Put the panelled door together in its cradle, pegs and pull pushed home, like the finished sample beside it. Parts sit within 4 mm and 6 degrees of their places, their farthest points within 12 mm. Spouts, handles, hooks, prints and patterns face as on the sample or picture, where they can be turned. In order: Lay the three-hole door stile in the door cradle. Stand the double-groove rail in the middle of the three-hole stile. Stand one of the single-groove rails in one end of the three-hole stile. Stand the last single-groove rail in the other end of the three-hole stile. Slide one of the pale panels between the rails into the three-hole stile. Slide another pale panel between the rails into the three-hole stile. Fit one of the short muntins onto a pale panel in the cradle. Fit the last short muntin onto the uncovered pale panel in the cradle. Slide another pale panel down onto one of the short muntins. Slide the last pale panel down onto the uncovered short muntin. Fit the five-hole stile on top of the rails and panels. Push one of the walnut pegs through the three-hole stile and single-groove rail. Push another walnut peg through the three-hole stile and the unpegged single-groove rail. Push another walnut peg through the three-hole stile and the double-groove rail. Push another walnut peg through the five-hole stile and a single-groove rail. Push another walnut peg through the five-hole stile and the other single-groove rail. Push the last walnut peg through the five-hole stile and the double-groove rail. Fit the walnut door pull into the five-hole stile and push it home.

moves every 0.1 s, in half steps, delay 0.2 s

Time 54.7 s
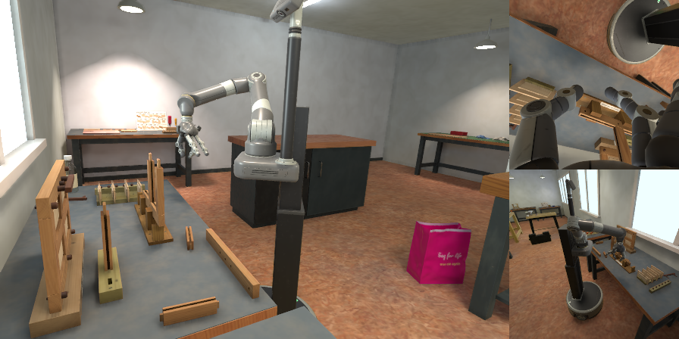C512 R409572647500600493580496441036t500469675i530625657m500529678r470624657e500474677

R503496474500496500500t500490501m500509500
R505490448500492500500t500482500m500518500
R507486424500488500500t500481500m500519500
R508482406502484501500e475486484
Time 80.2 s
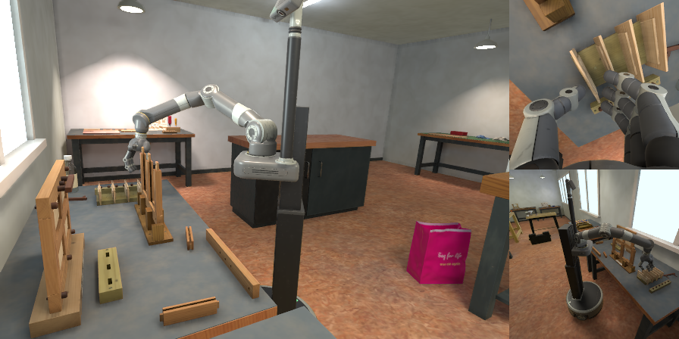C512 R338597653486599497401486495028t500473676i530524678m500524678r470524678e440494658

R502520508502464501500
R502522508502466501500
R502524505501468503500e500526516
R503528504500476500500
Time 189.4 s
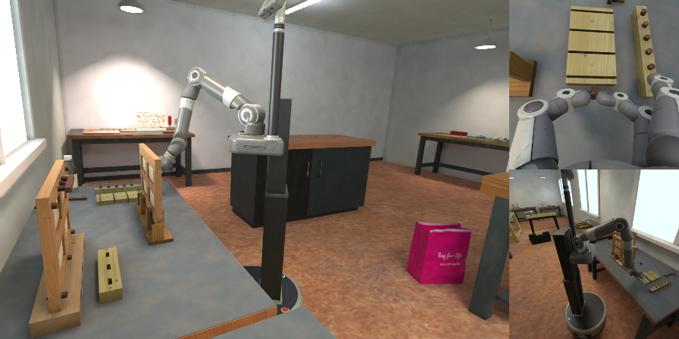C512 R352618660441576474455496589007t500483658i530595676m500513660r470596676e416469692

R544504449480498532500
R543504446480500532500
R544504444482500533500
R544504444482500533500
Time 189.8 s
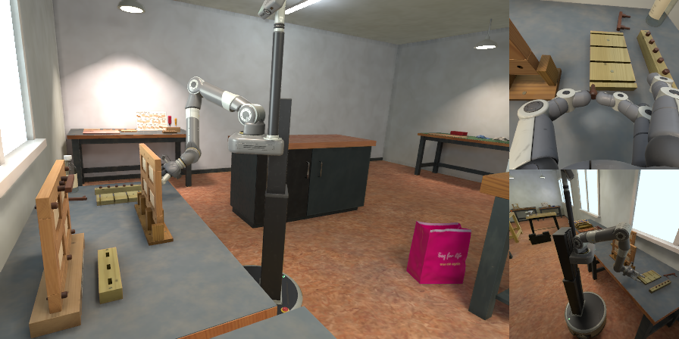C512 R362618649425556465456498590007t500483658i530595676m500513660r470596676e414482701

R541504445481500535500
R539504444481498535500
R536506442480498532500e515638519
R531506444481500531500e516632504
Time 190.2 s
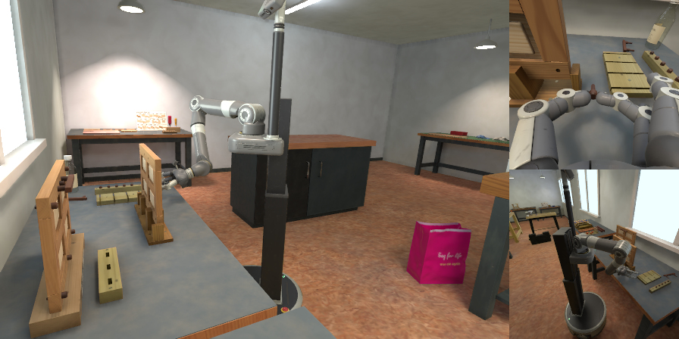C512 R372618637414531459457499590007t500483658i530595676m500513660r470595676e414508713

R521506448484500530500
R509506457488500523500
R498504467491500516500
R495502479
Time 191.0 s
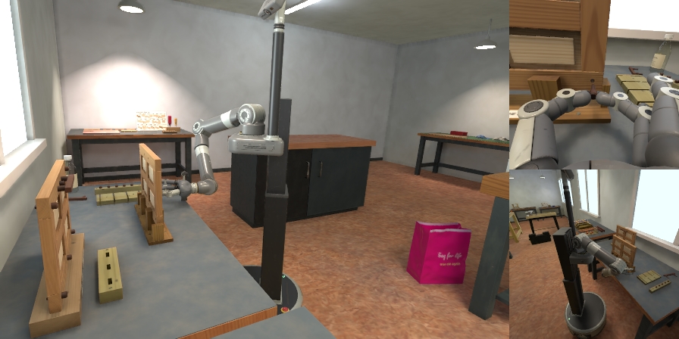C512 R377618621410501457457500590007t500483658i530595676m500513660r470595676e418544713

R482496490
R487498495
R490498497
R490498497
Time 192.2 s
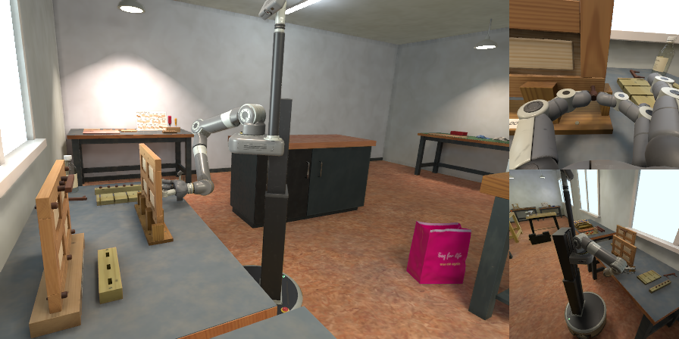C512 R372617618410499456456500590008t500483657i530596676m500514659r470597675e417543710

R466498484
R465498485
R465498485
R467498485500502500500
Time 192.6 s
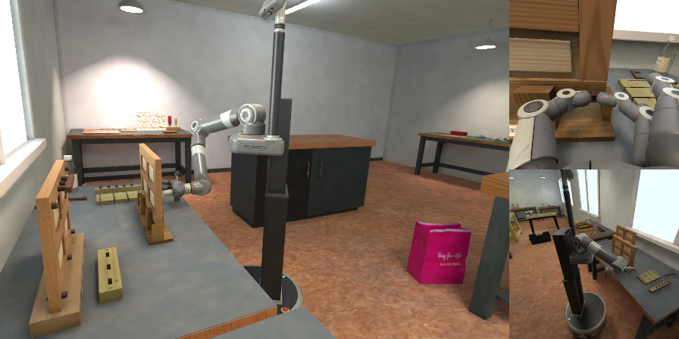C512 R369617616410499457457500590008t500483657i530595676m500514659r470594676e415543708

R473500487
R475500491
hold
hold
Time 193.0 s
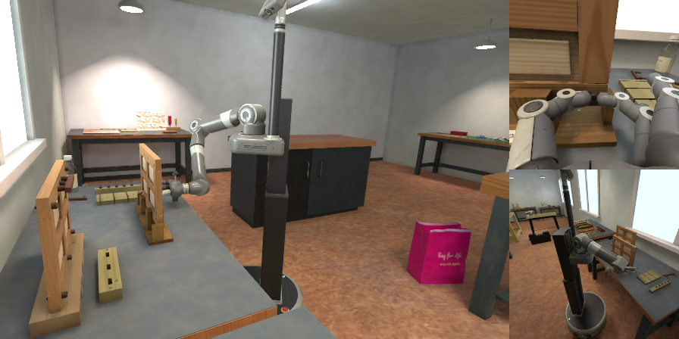C512 R367617615410500457457500590008t500483657i530595676m500515658r470595676e414543707

R486500497t500507497m500489495
R495500502t500501500m500499500
R496500503t500498500m500501500
Rt500497500m500503500
hold
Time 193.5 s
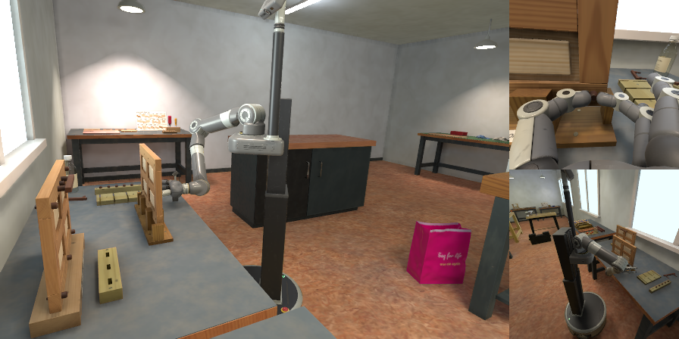C512 R367617615410500457457500590008t500483657i530595676m500514658r470595676e415543708

R502500501i500502499r500502499
R519500510t500499500
R534500521
R529498530502500496500i500513493m500501501r500513493
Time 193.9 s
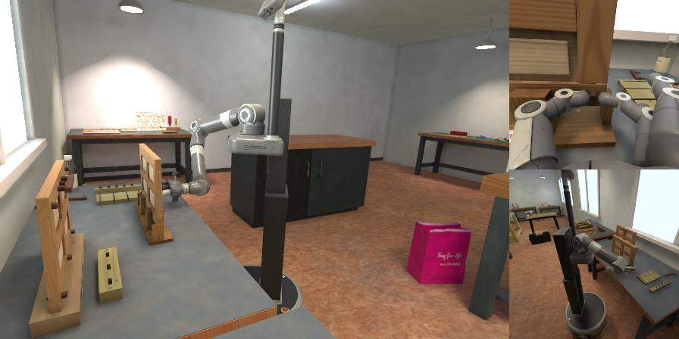C512 R367617616409500458458500591013t500480657i530596675m500517659r470595676e415543708

R516498534506500489500t500499501i500517490m500502501r500517491
R498498542510500482500i500516490r500521487e491432513
R482498550512500477500t500499501i500514491r500517489
R471498553515498472500i500510493r500512491
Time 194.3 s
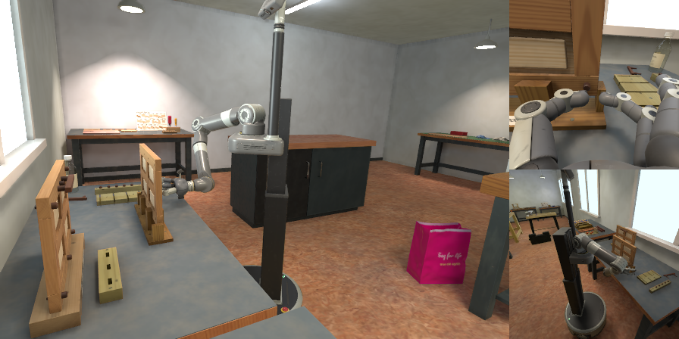C512 R372617623410506458458500591015t500480657i530609668m500518659r470609669e417539713

R463496555517500468500i500509493m500501501
R461496556517500468500t500499500r500503497
R458498552517500468500r500502498
R456498551517500468500e491372445
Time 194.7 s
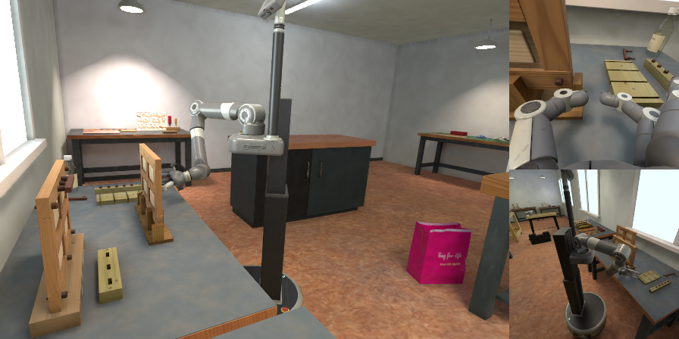C512 R365617635414530460457499590017t500479658i530622659m500519660r470623659e414515713

R454496550518500467500i500501499e498382440
R451496548520500468500e505396441
R451496548519500469500e506412442
R450498550518500467500
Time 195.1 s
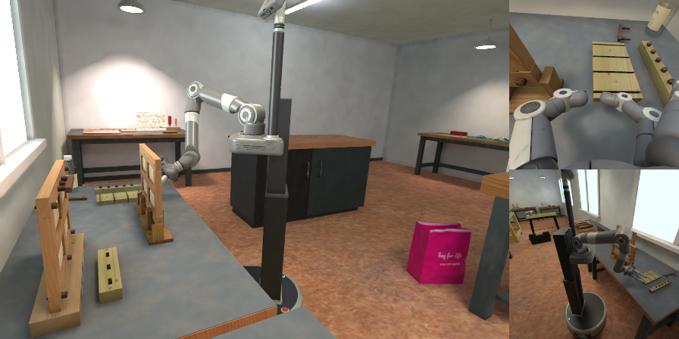C512 R356617647424555465456497590017t500479657i530624657m500519660r470624657e413488703

R449498548518500467500
R447498547518500467500
R447500547518500467500
R450500546517500468500
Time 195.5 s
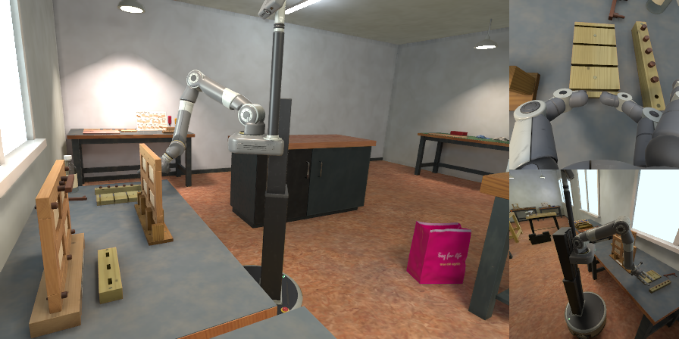C512 R345617658440575473455496589017t500479657i530624657m500519660r470624657e415473693

R452500547519500469500
R449502548519500469500
R448504545517500468500
R448504545518500467500
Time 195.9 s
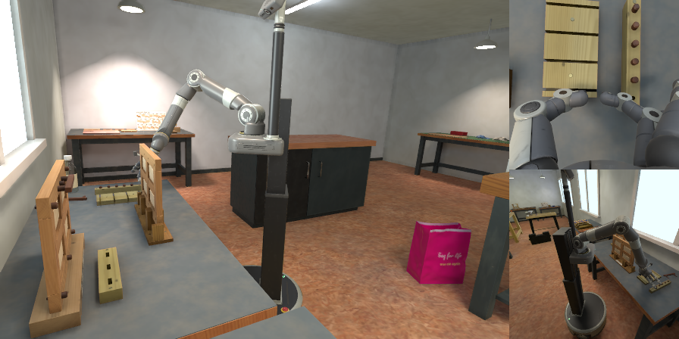C512 R333618668460590484454495588017t500479657i530624657m500519660r470624657e415473693

R448504545518500467500
R453506540516500470500
R458508536516502475500
R468512526513502480500
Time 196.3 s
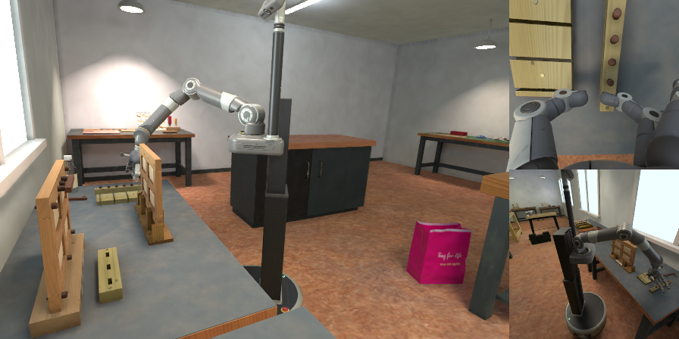C512 R322619679483598495452496588017t500479657i530624657m500519660r470624657e409484693

R480518516509500487500
R491514509506500494500
R495504504
R499500502
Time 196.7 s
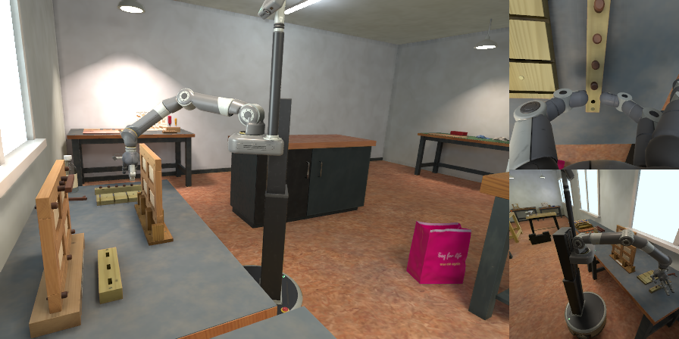C512 R316622684497600503452495587018t500479657i530624657m500519660r470624657e403499685

R500500500500500500500
hold
hold
R502516501
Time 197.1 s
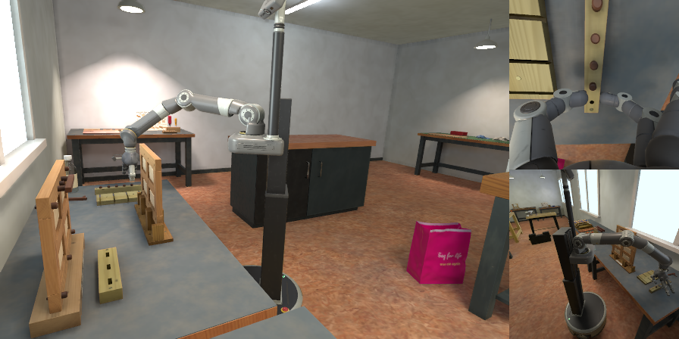C512 R316622684497600504452495588018t500479657i530624657m500519660r470624657e402501684

R504530502503500499500t500504501m500496500
R503536499t500505501m500495500
R500528500t500505500m500495500
R500516500t500504500m500495500
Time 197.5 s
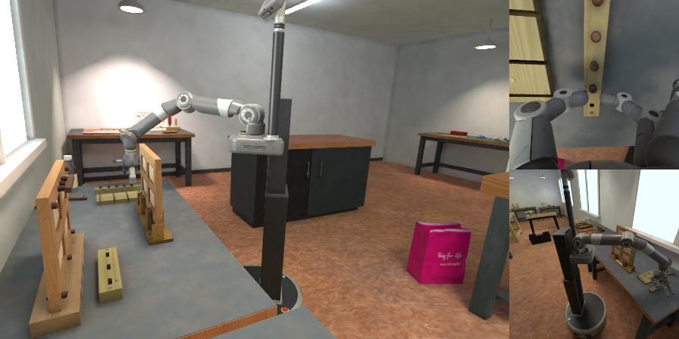C512 R316627685498600505452495587015t500480658i530624657m500518660r470624657e401504683

Rt500504500m500495500
Rt500499499m500499499
Rt500501498i500498502m500496497r500498502
Ri500494506m500495497r500494505
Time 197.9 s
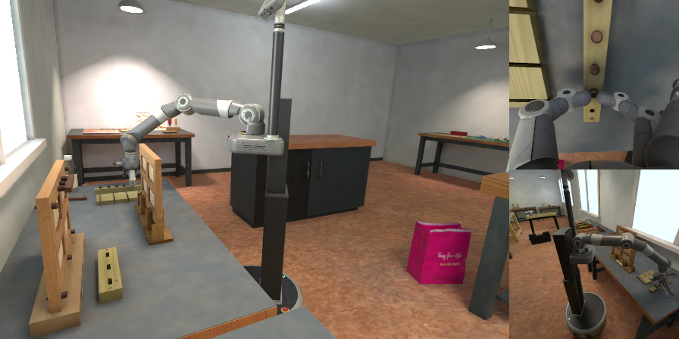C512 R316629685497600505452494587008t500483659i530624657m500514661r470624657e401507683

Rt500503498i500493506m500494497r500493506
Rt500504498i500492506r500492506
Ri500493505m500493497r500492506
Rt500505498i500492506r500492506
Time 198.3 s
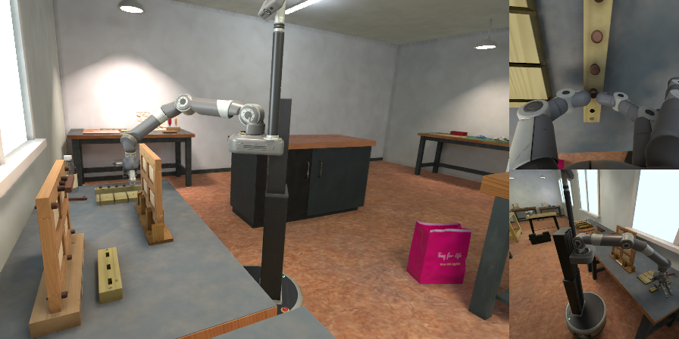C512 R316630685497600505452494587008t500483658i530619662m500513660r470619662e401507683

R500498500i500492505m500492496r500492505
R500490500t500506497i500492505m500491496r500492505
R500480500i500492505m500490495r500492505
R502468501i500492505r500492505
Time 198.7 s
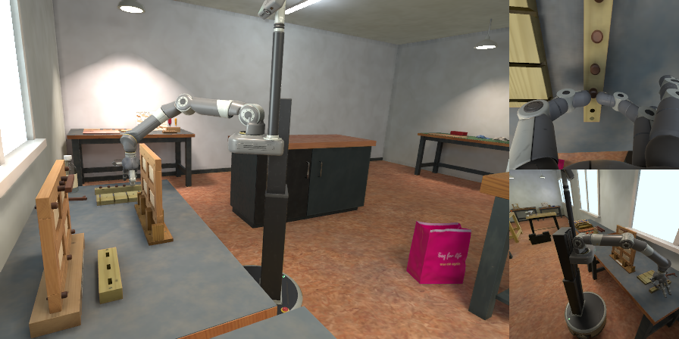C512 R316629684497600505452495587007t500483658i530609669m500513660r470609669e401507683

R503462499i500492504r500492505e506472510
R508460493499498502500
R517464486497498505500i500496502
R531474472499496511500i500496502r500499500
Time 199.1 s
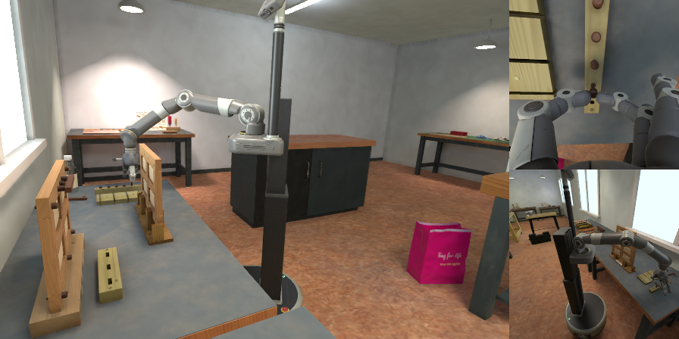C512 R317622684497600505452494587007t500483658i530600674m500513660r470600674e402501684

R548486458499494515500
R557494449497494519500
R564500446496492520500r500498501
R567502443496492520500
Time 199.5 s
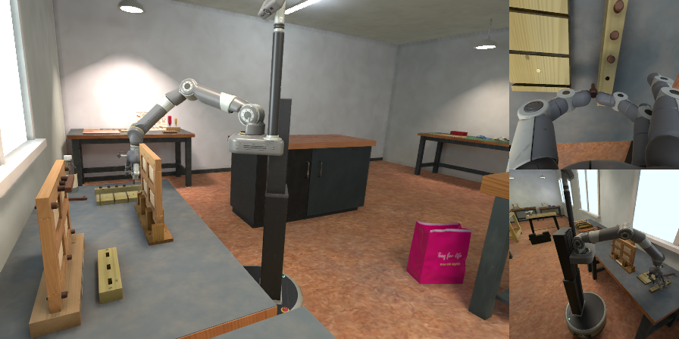C512 R324617677487599503449490586007t500483658i530595676m500513660r470598675e406486685

R561502447497494519500
R551502452498494517500
R545504459497494514500
R544504460497494514500
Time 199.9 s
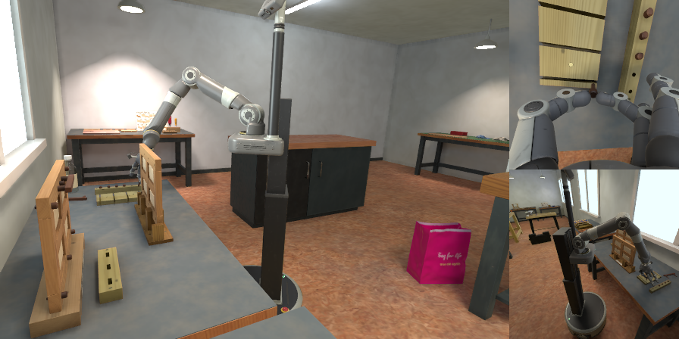C512 R338617665472596500447484583007t500483658i530595676m500513660r470596676e411470678

R544502460497496514500
R543500459498496512500
R539500462498496512500
R545502459499494515500
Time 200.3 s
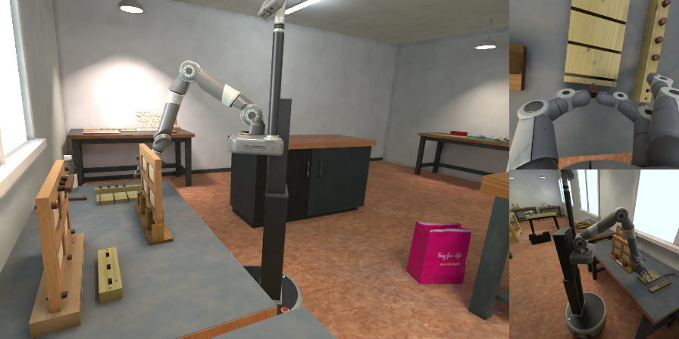C512 R347618657462593496446481582007t500483658i530595676m500513660r470596676e413464657

R555504448498492520500
R565504440497492523500
R570504433496492525500e521528402
R576506427496492528500
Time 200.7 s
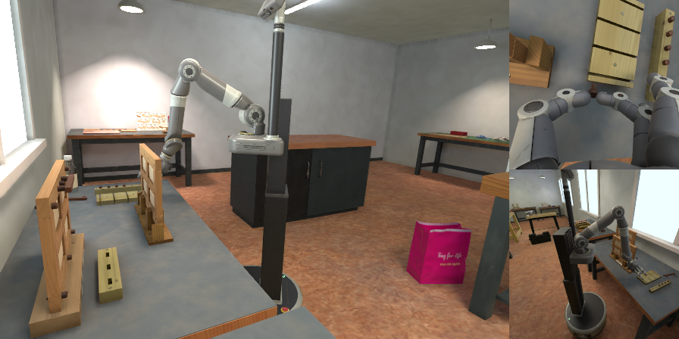C512 R357618647452587493444476580007t500483658i530595676m500513660r470596676e417464635

R579508422496492528500
R578510419496490528500
R575510420495490529500e514566424
R576510418494490528500e520574422
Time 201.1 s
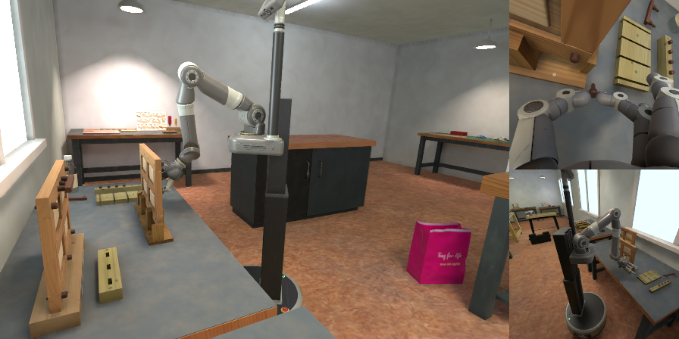C512 R375618629434574486445466577007t500483658i530595676m500513660r470596676e421471614

R575510416494490528500
R573508412495490527500
R571508411495490527500
R568506409494492528500e553578427
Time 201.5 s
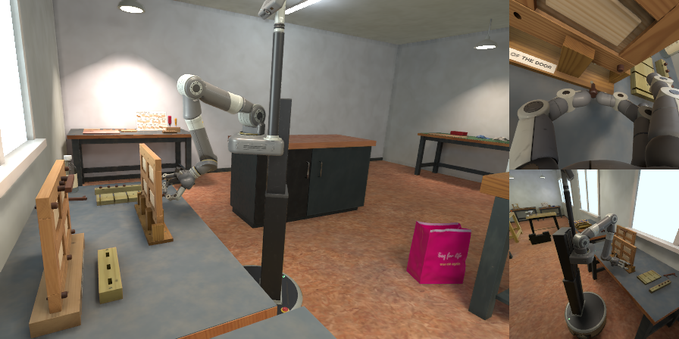C512 R391619611421558478448457574007t500483658i530595676m500513660r470596676e426485598

R566506408495492527500e567570427
R562504406496490525500e577560433
R559502404493490526500e581554439
R557502403493492526500e581550448
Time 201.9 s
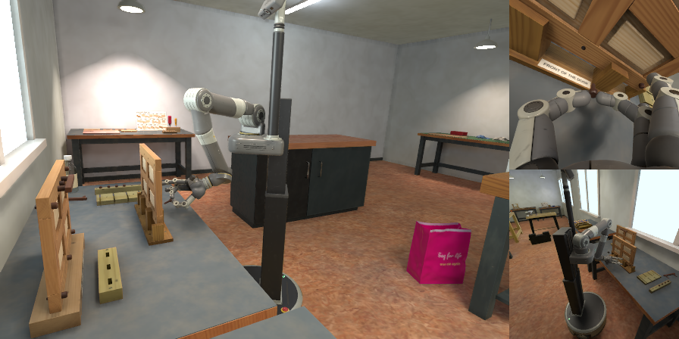C512 R405619591413540471452448571007t500483658i530595676m500513660r470596676e438500582

R552500403496492525500
R551498402496492525500
R546498402495490527500e579538468
R539496403495490527500e565538476
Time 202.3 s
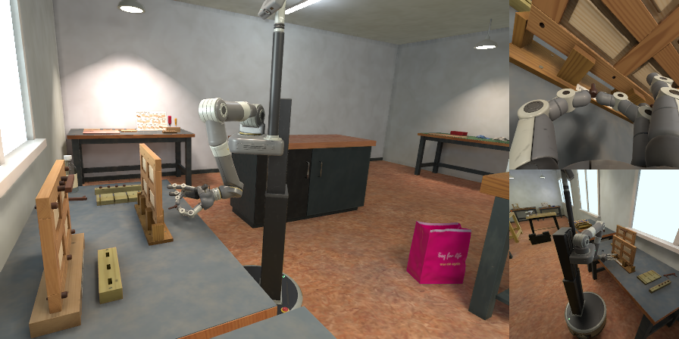C512 R417619569409522464459442570007t500483658i530595676m500513660r470596676e456510570

R527496403496492525500
R515496410496492520500
R498496433497494514500e510522499
R484498457498496508500e486514504
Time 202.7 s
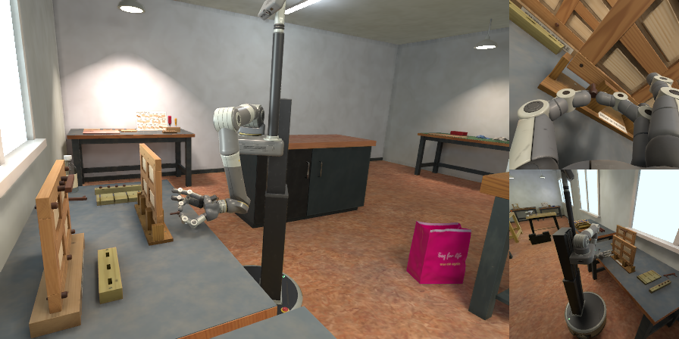C512 R425618547409502458466437570007t500483658i530595676m500513660r470596676e471518565

R484500480e486508504
hold
R502500501500498500500
hold
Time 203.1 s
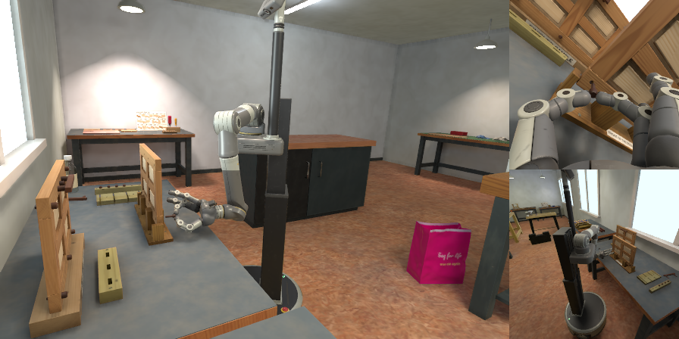C512 R422617539410496456469436570007t500483658i530595676m500513660r470596676e472522565

R498500499
R491502495501498498500
R484504491
R483502493
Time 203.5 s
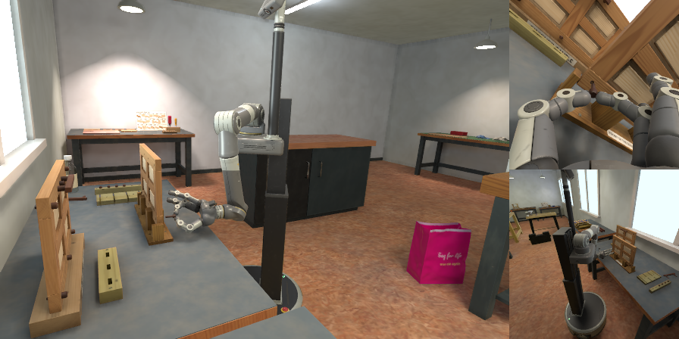C512 R422618538411497455468436570007t500483658i530595676m500513660r470596676e472522565

R489500496
R492498498
R492498498
R494500499
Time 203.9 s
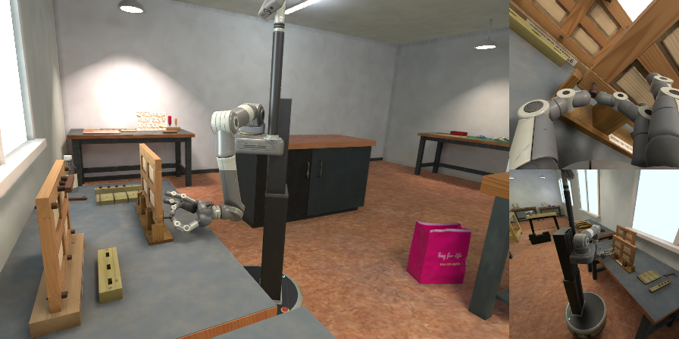C512 R419618537411497455467436569007t500483658i530595676m500513660r470596676e469522566

hold
R496500500
hold
R494498499t500508496i500501499m500488494
R489498496499500502500t500512493i500502499m500482490r500501499
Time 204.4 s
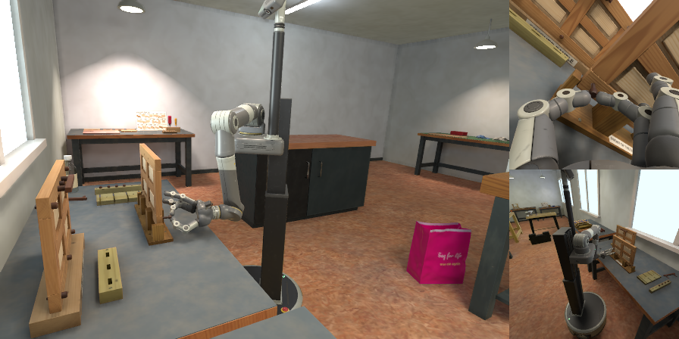C512 R419618537411497455467436569007t500483658i530595676m500513660r470596676e468522566

R481500492499502502500t500513492i500501499m500480488r500500499
R476500489499504502500
R471498486498504504500i500499500r500499500
R467498485
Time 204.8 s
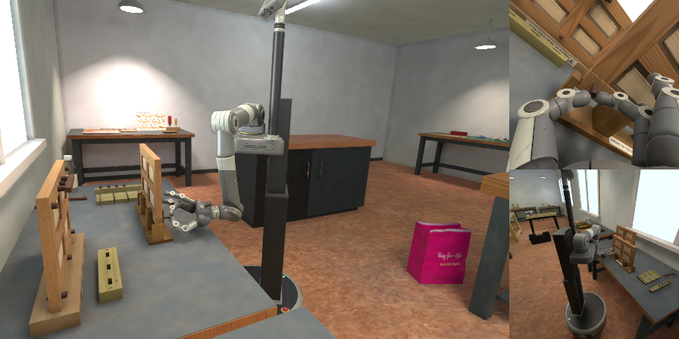C512 R418618536411497455468436569007t500483658i530596676m500513660r470596676e468522566

R467498485499504502500
R467496485499504502500
R467496485498504504500
R467498485e477506508
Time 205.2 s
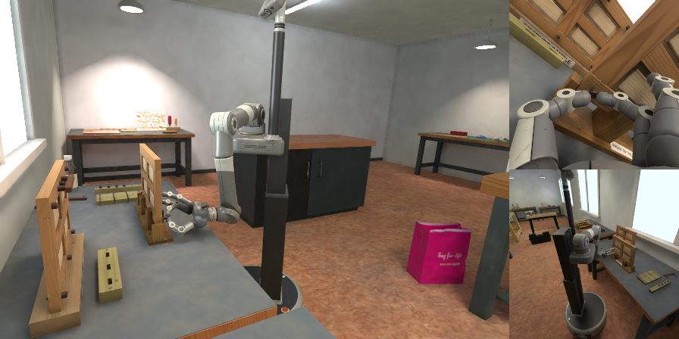C512 R415618534410495457470436571007t500483657i530595676m500513660r470595676e467524566

R469498486499502502500
R473496487
hold
hold
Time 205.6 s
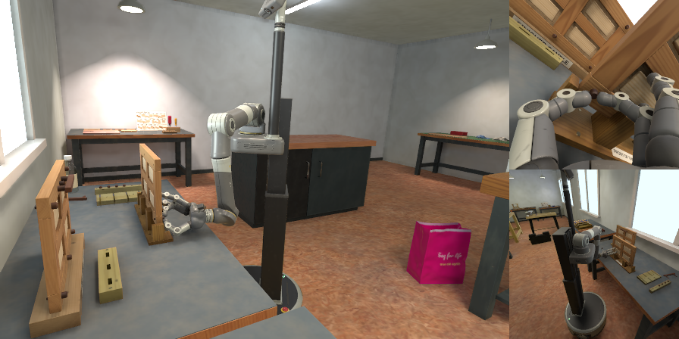C512 R412618533409493459473436571008t500483656i530595676m500515659r470595676e465525567

R487496495t500509496m500483493
R497496501t500503499m500493498
R497496501t500499500m500501500
Rt500498499m500502499
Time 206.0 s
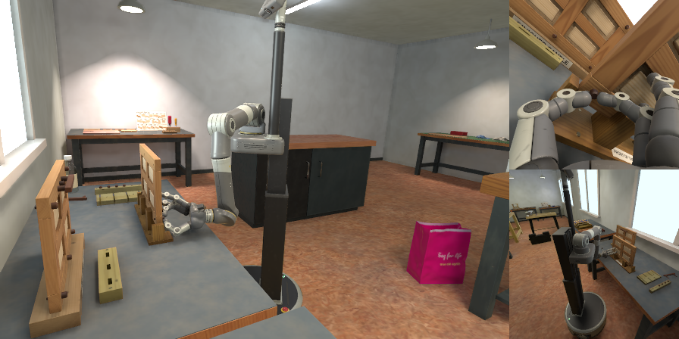C512 R412618533409493459473436571008t500483656i530595676m500515659r470595676e465525567

Rt500498499m500504500
R501498503t500501500m500501500
R518498512t500499500i500502499m500501500r500502499
R536498522
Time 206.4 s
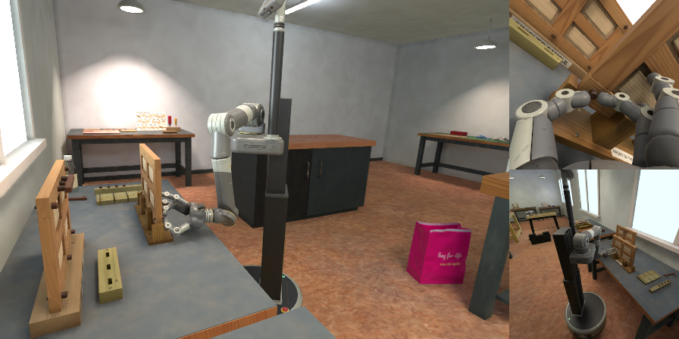C512 R411618533409493459473436572011t500481656i530595676m500516658r470595676e465525567

R539490525501502494500i500504498r500504498
R532480524504502489500t500498501i500515492m500502501r500514493
R525466525508500481500i500520489r500516491
R519452528512500474500i500516490r500520488e454400518
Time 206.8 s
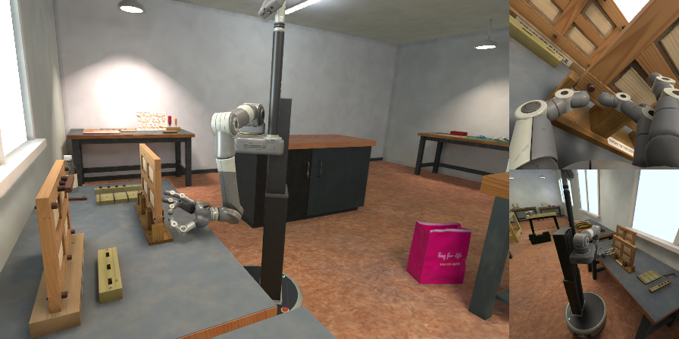C512 R418617537409495459472436571013t500481656i530597675m500516658r470597675e469522566

R517440532514502469500t500499501i500514490m500501501r500514490e439380533
R518436535514502466500i500510492m500501501r500511491e438372548
R520434534514500466500
R518434535514500466500i500504497r500503497
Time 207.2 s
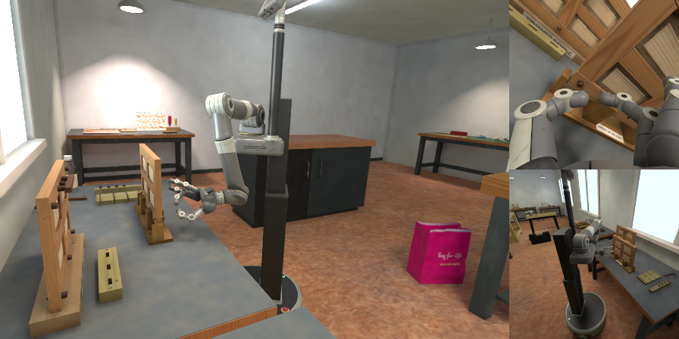C512 R423607543410515460460436566015t500479657i530616664m500518659r470619662e461501569

R516434534514500466500
R516434534516500466500i500501499r500503497
R517434532516500466500r500504497e470376614
R515434531515500465500r500505496e485382624
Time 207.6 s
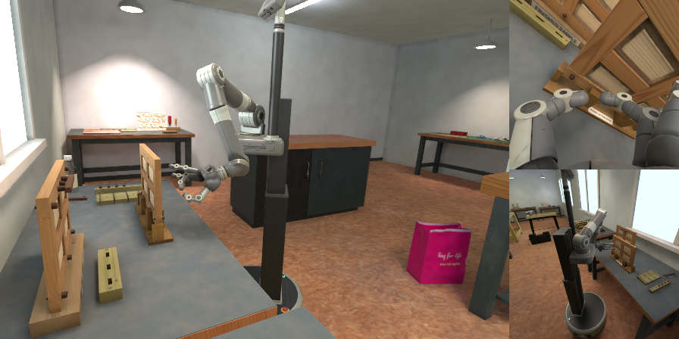C512 R427594551417542463444442560017t500479657i530624657m500519660r470617664e450472585

R514436533515500465500e506386631
R515436531516500466500r500505496e530394633
R516436529515500467500r500505496e549406627
R514440528514500466500e563420614
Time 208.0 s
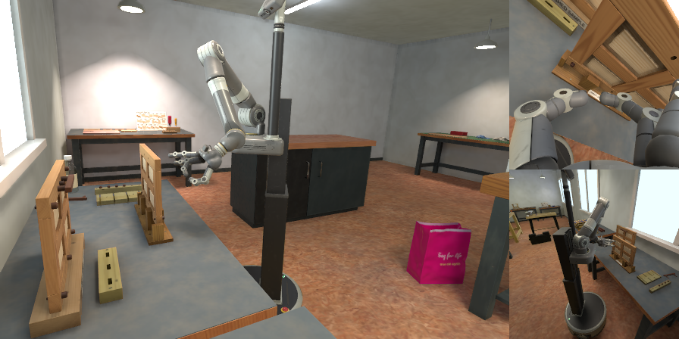C512 R431580559431566469430452554017t500479657i530624657m500519660r470620661e447446611

R512448525512500470500e568438594
R510454519510500473500e563456573
R511458517511500476500
R509458516510500478500
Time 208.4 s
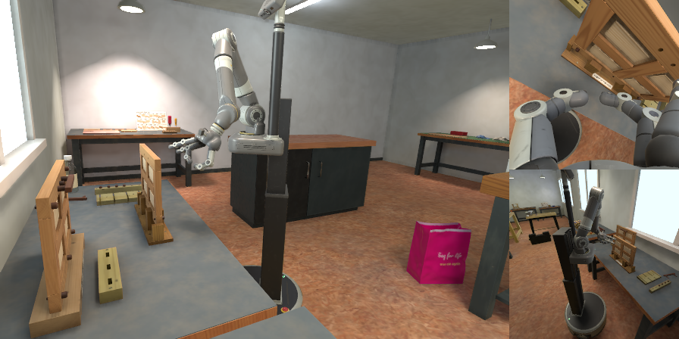C512 R435567566448583477421464549017t500479657i530625657m500519660r470624657e460428636

R508460515509500480500
R506462515509500480500
R505464512509500480500
R505470512507500483500e526494519
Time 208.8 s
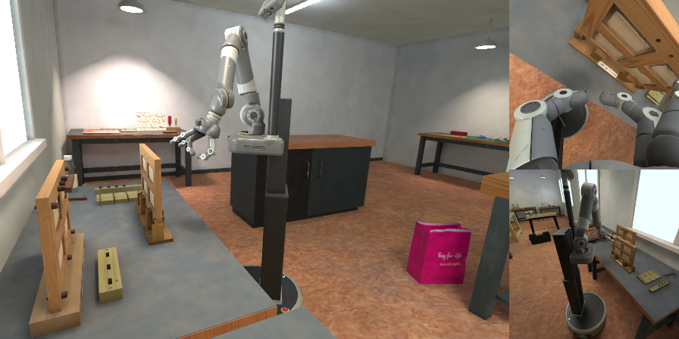C512 R438559570462591484416474547017t500479657i530625657m500519660r470625657e473422647

R506476510506500485500
R507478508506500485500e494500519
R504478509506500485500e470504529
R502476513505500487500e452508538
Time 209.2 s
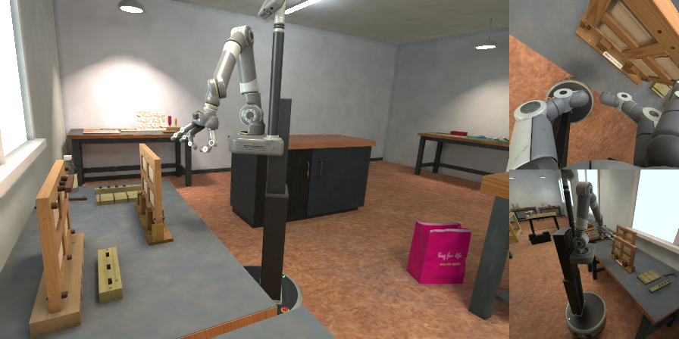C512 R440552573474596489413482546017t500479657i530625657m500519660r470625657e479421652

R506472515506500485500e428516549
R509468516508500481500e405528558
R507464517509500480500e390542561
R505468516508500481500e387552553
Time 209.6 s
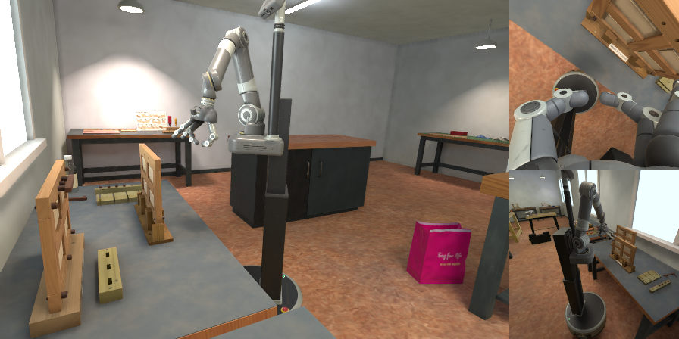C512 R441547576485599493411490545017t500479657i530625657m500519660r470625657e469422660

R506474515509500484500e394560540
R506482510507500488500e424548522
Re467522507
hold
